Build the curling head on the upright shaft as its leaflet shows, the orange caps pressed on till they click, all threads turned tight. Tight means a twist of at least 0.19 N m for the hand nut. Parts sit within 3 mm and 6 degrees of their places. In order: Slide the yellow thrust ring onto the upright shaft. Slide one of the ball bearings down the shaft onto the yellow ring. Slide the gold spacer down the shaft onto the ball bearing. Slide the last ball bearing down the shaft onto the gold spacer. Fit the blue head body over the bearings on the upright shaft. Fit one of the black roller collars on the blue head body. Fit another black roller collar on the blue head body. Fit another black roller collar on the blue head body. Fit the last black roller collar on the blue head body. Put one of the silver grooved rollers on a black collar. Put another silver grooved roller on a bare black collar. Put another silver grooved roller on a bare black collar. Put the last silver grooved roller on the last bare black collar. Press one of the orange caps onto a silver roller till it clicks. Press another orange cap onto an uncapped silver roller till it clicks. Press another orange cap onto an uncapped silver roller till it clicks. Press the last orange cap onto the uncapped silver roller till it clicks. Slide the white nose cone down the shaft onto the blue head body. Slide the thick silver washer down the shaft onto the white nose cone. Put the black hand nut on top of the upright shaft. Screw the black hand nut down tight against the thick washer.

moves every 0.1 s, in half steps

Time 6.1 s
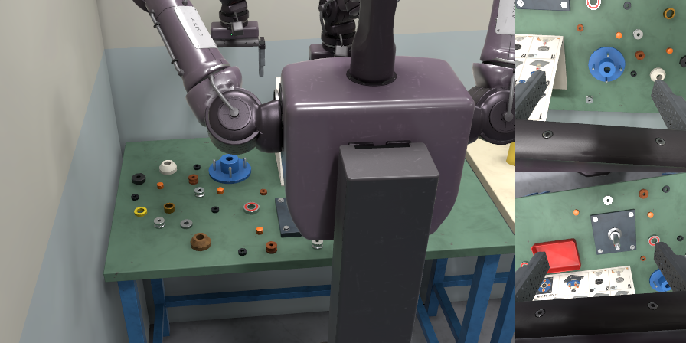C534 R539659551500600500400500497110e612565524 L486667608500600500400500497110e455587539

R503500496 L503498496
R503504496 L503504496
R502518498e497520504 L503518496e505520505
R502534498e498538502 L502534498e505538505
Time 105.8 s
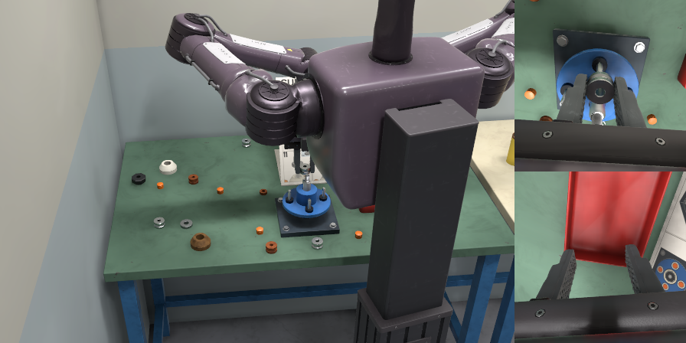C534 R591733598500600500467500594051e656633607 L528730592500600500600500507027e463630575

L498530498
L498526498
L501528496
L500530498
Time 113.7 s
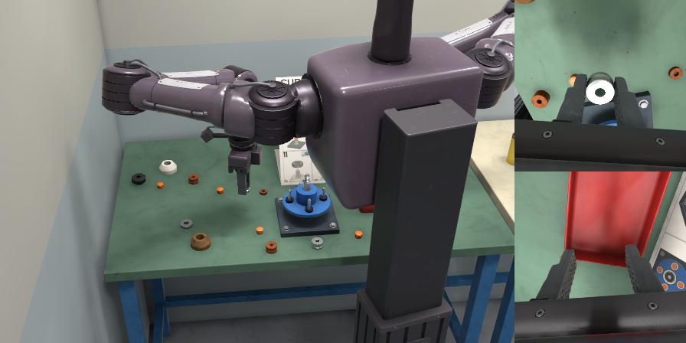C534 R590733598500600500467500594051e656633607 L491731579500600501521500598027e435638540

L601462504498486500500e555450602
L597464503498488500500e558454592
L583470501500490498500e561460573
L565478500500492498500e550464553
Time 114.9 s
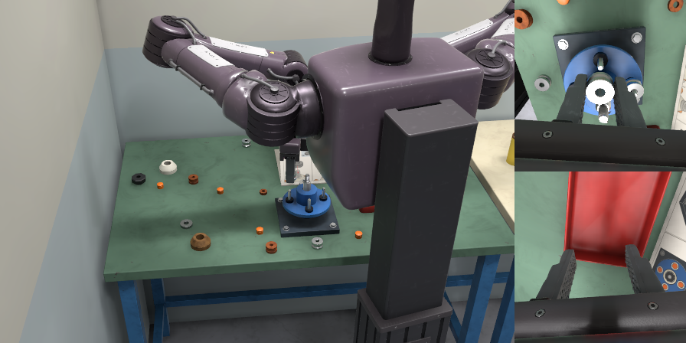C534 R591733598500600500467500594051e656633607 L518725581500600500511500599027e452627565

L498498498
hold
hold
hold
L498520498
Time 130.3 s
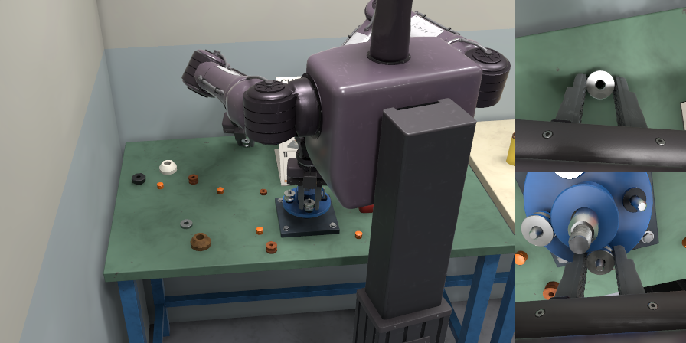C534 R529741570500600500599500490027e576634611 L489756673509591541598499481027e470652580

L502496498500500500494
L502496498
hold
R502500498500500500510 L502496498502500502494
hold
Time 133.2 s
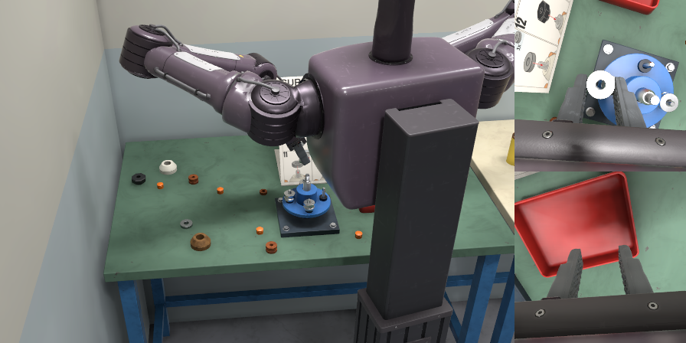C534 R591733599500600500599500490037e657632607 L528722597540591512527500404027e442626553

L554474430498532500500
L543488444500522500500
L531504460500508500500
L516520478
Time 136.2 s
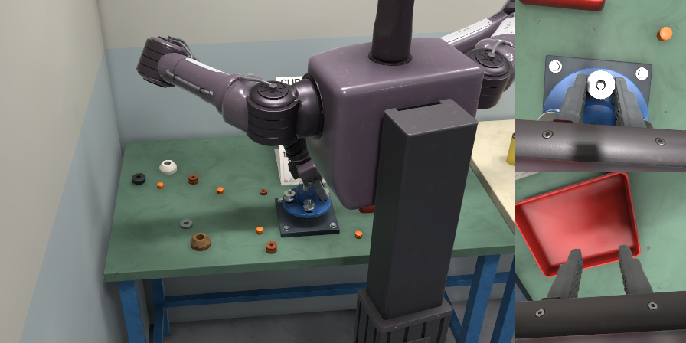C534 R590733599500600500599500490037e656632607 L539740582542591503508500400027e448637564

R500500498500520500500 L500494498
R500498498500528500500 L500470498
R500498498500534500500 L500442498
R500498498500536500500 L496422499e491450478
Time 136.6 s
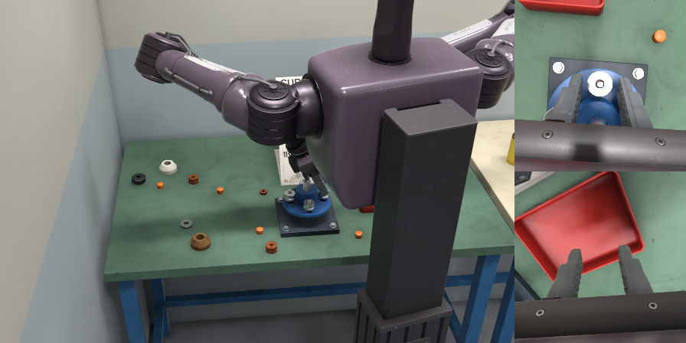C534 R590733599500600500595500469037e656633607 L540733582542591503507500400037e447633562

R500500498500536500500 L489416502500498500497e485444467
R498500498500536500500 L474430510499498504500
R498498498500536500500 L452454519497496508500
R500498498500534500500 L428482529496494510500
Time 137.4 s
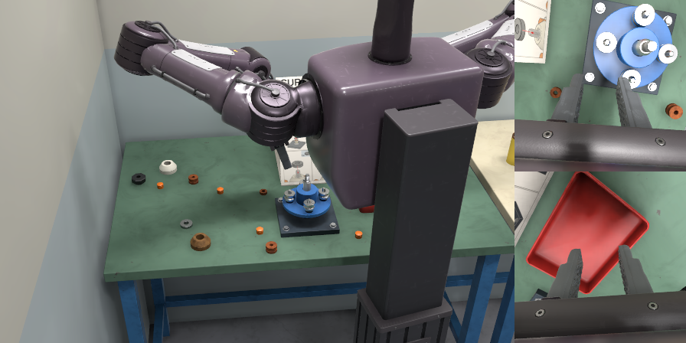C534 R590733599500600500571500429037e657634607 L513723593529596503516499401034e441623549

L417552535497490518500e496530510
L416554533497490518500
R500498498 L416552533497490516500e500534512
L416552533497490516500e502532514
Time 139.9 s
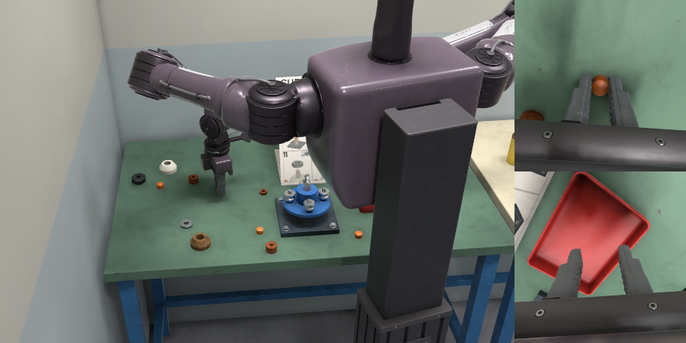C534 R590733599500600500570501429037e657634607 L471757611500600500533500406017e444642558

L505478497
L511458494
L533450485500502500500
L555452474
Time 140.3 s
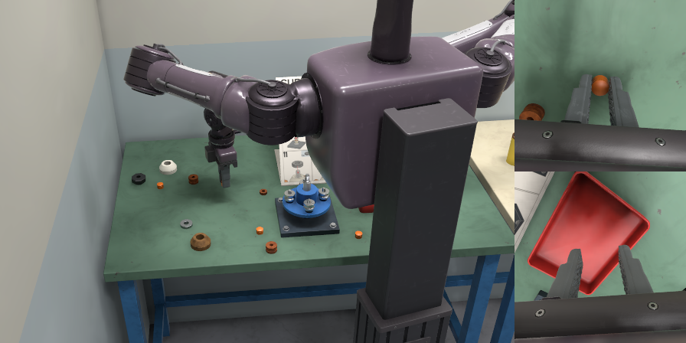C534 R590733599500600500570501429037e657634607 L476748609500600500532500405017e443639556

L570450469500502502500
L578448466500504500500
L583448465
L581448462498502500500e519474521
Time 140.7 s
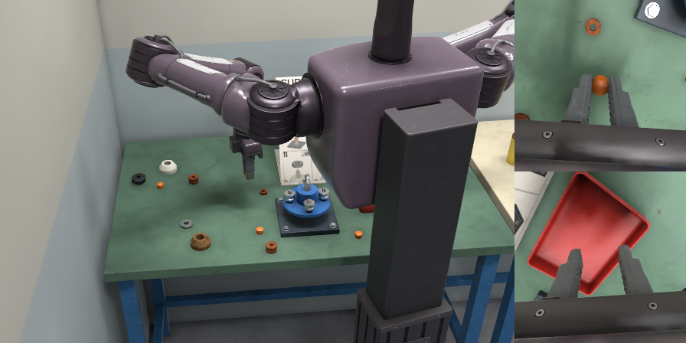C534 R590733599500600500570501429037e657634607 L491738603500600500530500405017e444634557

L579446464498504500500
L579446464500504500500
L581448462500504500500
L581448464e539470535
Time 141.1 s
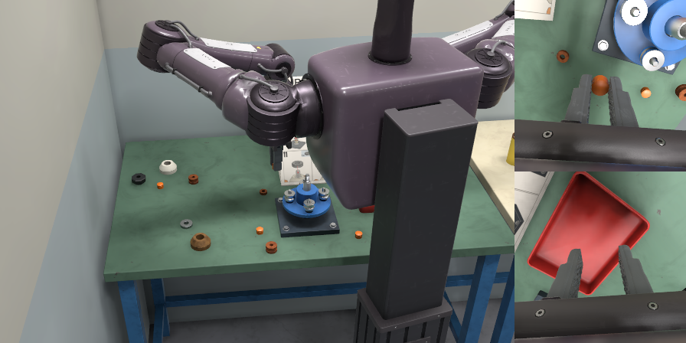C534 R590733599500600500570501429037e657634607 L511725594500600500527500404017e449628563

L583454465498502500500e553454539
L585462461500504500500e562460542
L588476459500504500500e562480544
L583490461e564496545
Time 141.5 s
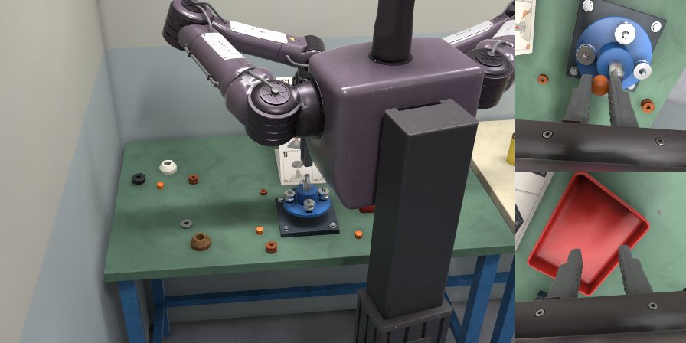C534 R590733599500600500570501429037e657634607 L530718586499600500525500403017e462620572

L566506470500502498500
L546518479500502498500
L522530487
L505534495
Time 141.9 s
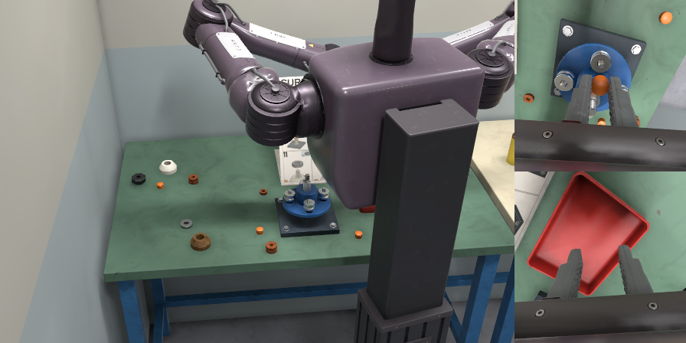C534 R590733599499600500570501429037e657634607 L539723582500600500525500403017e472623579

L498522498
hold
hold
L501498496
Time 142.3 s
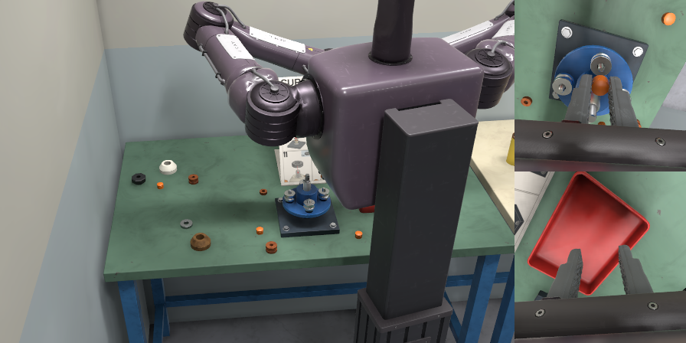C534 R590733599499600500570501429037e657634607 L539725582500600500525500403017e472625580

L501502496
L499520496
L499538496
L501538496
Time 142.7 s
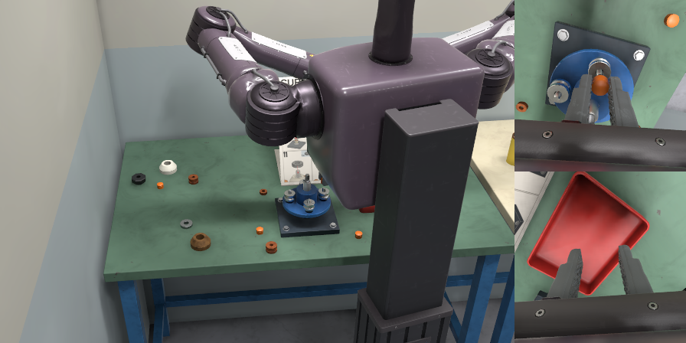C534 R590733599500600500570501429037e657634607 L540731582500600500525500403017e473628581

L501530496
L500524498
L498522498
L498518498
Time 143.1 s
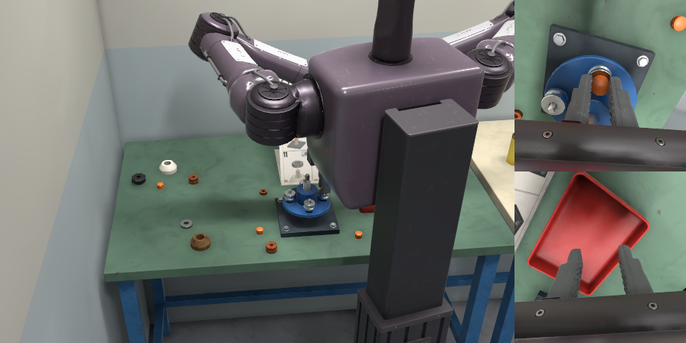C534 R590733599499600500570501429037e657634607 L540736582500600500525500403017e475632582

L498516498
L501514496
hold
L499506496
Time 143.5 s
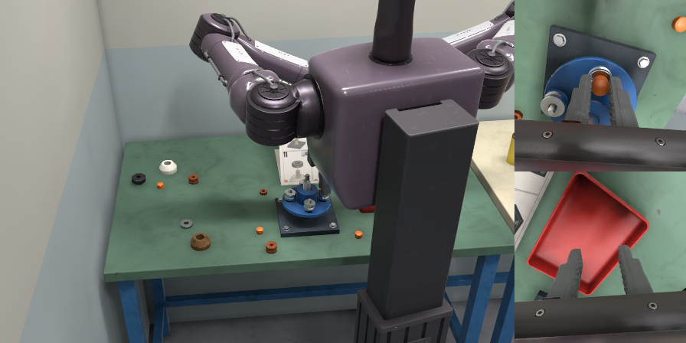C534 R590733599499600500570501429037e657634607 L540736582500600500525500403017e475633583

L499498496
L499494496
L499490496
hold
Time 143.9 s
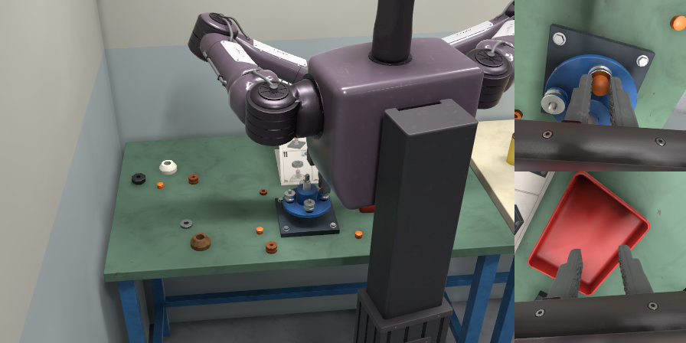C534 R590733599500600500570501429037e657634607 L540736582500600500525500403017e474632582

L500494498
hold
hold
L500498498
L500500498500500500510
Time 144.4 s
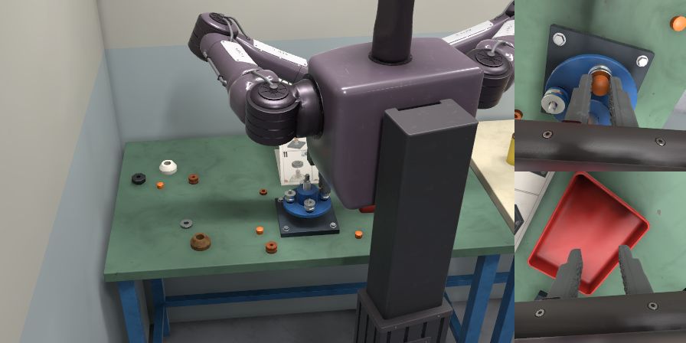C534 R590733599500600500570501429037e657634607 L540736582500600500525500403017e474632582

L498500498
hold
hold
hold
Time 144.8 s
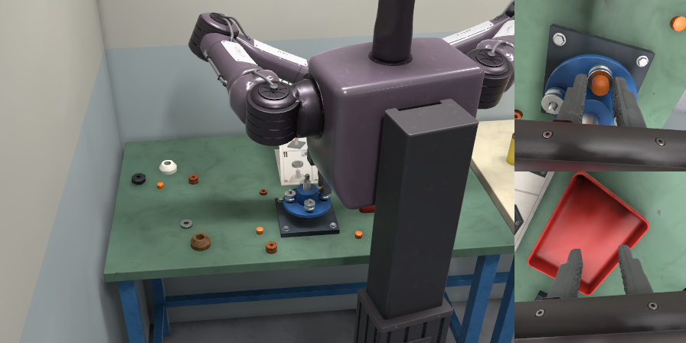C534 R590733599499600500570501429037e657634607 L540736582500600500525500403027e475632582

hold
L498496498
L498470498
L498444498
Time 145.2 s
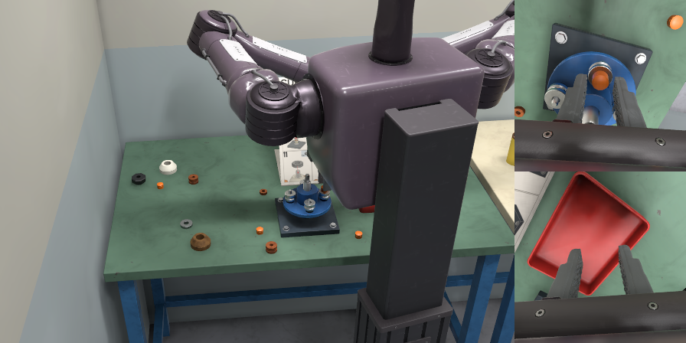C534 R590733599500600500570501429037e657634607 L540731582500600500525500403027e474631582

L488432500e483450479
L473432504500496500507e470452471
L451450514500486500500
L425476522500476500500
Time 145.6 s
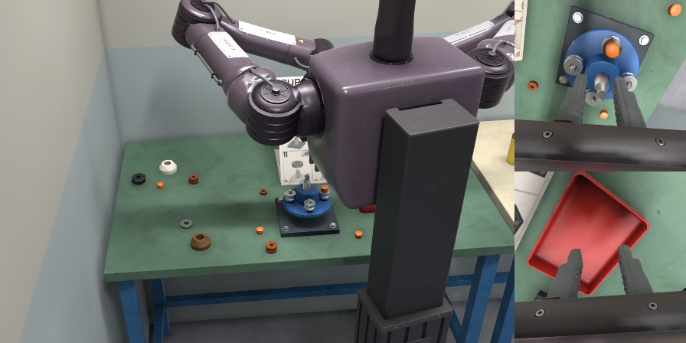C534 R590733599499600500570501429037e657634607 L532719585500600500532500405027e466621575

L409498526500470500500
L404512529500466500500
L402522531500464502500
L404528527500466502500
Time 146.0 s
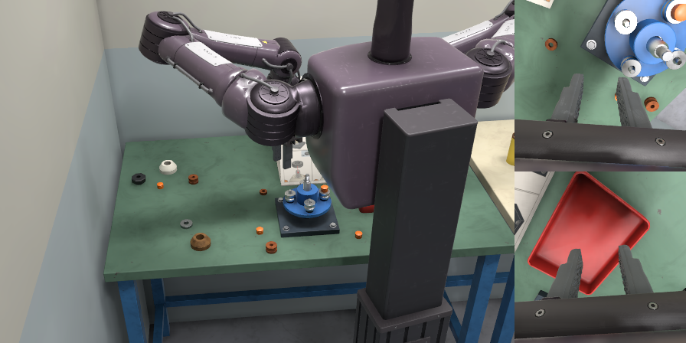C534 R590733599500600500570501429037e657634607 L510722592500600500555500417034e451624563

L406532528500466500500
L406532529500464500500
L404530531500464500500e473514463
L404530529502466502500
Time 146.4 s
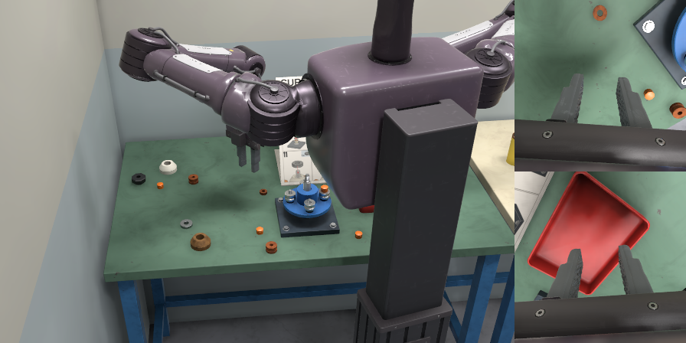C534 R590733599500600500570501429037e657634607 L489729599501600499576499435034e442628553

L406530529502466502500
L408530528500466500500
L406532529500466500500
L406532529502466500500
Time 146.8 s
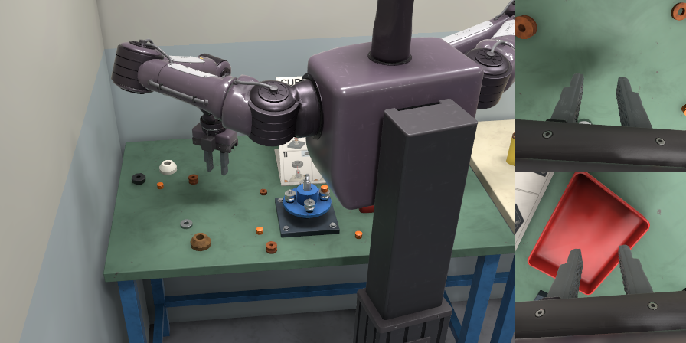C534 R590733599500600500570501429037e657634607 L468737606501600499590499457034e438633547

L406530529502464502500
L406530529500464502500
L408530530502466500500
L408530530502466500500
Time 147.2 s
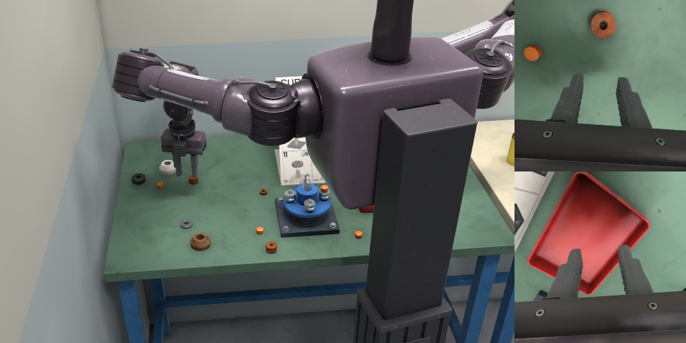C534 R590733599500600500570501429037e657634607 L449743612501600500598499480034e438638548

L410528528500466502500
L417526527500468502500
L436520520502476500500
L457512513502484500500
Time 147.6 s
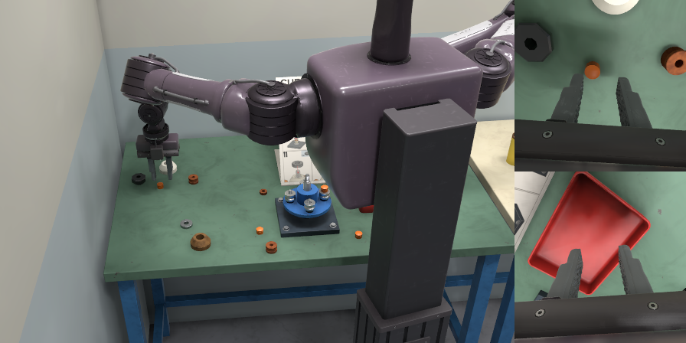C534 R590733599500600500570501429037e657634607 L429750618501600500600499505034e441643553

L479504507502492502500
hold
hold
hold
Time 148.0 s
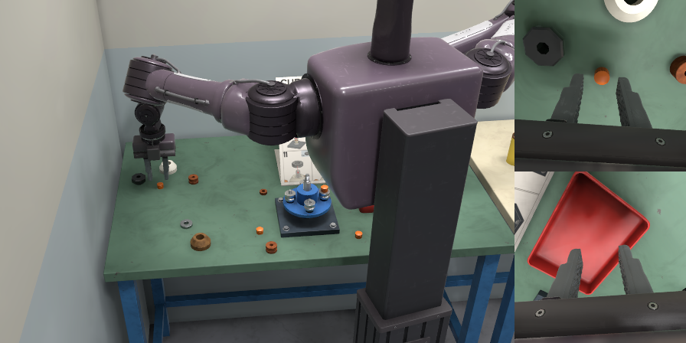C534 R590733599500600501570501429037e657634607 L428750619500600500600500507034e442644555

L502498498500500500500
hold
L503506496
L505520495
L505526495e509510518
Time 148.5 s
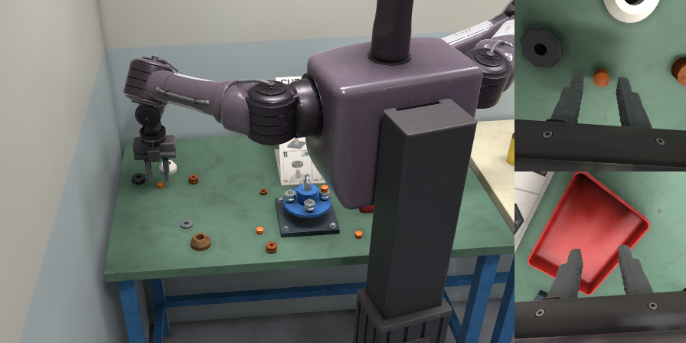C534 R590733599500600500570501429037e657634607 L428752619500600500600500507034e442645555

L505524497e509512518
L502514498500500500466
L501508496
hold
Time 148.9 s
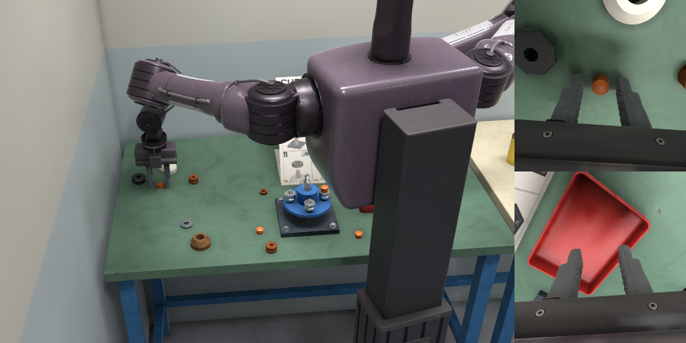C534 R590733599500600500570501429037e657634607 L428757619500600500600500507034e443647557

hold
hold
L502498498
hold
hold
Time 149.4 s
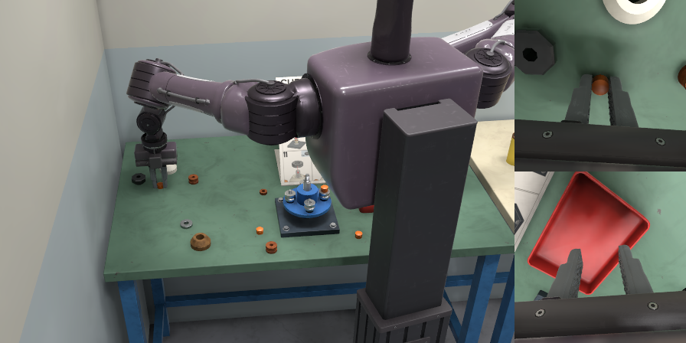C534 R590733599500600500570501429037e657634607 L428757619500600500600500507017e443647557

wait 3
L503496496
hold
L503498496
hold
hold
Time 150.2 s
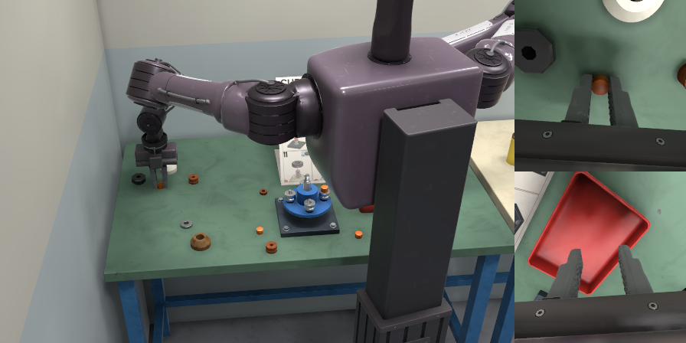C534 R590733599500600500570501429037e657634607 L428757618500600500600500507017e443647556

L507478497
L515462494
L536462490
L558470481
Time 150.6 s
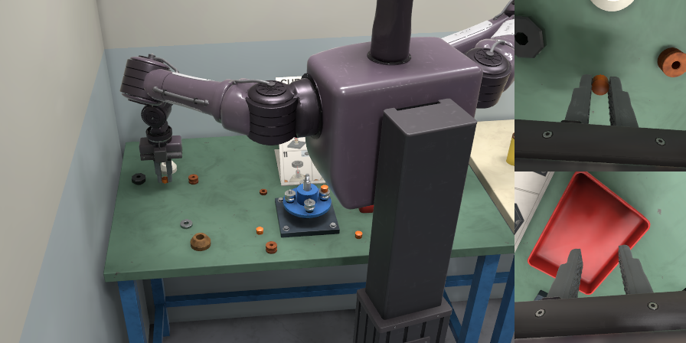C534 R590733599500600500570501429037e657634607 L434750617500600500600500507017e441643553

L578472478
L591472474
L595470475
L593470474
